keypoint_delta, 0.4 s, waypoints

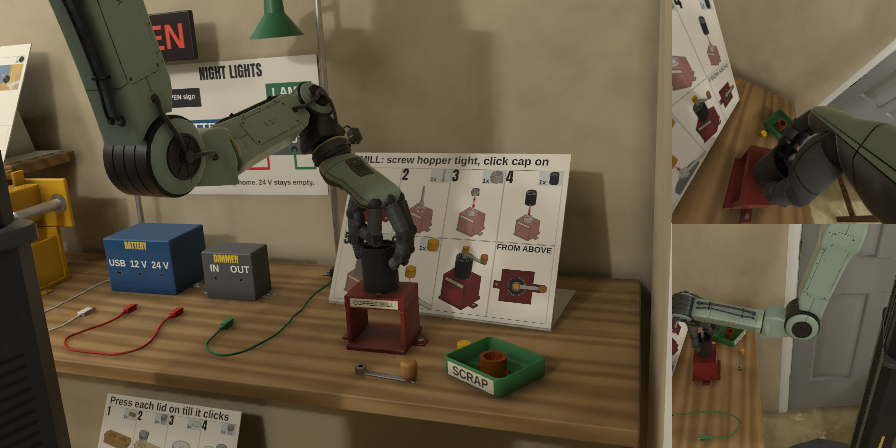R 42 341 1105, 0 100 0, 70 0 -71, 62, tips 20 15 149, 31 96 150, 8 97 150, -13 50 77. Camera 494, -2 25 97, 100 8 0

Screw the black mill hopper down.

R500500499482499463516500539t500501500i500500500m500500500r500500502
